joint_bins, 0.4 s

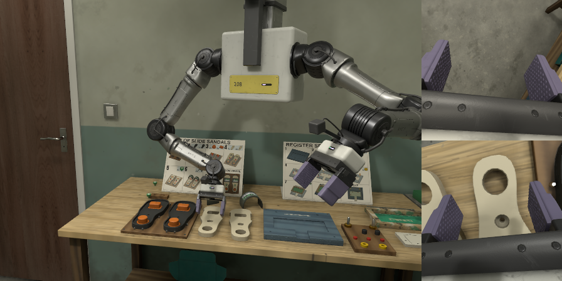R joints 20 35 -98 107 -23 -63 -94, 250 -89 74, 56 22 -80, 36 -93 0, 84. L joints 30 57 -32 94 80 -58 151, 565 375 355, 45 -45 -77, -71 -71 0, 94. Torso joints 595. Base. Camera 1224 532 576, -83 -53 -19, -54 84 1

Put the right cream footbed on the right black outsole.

127 127 128 124 126 131 130 227 128 128 128 128 128 128 128 255 128 128 128 128
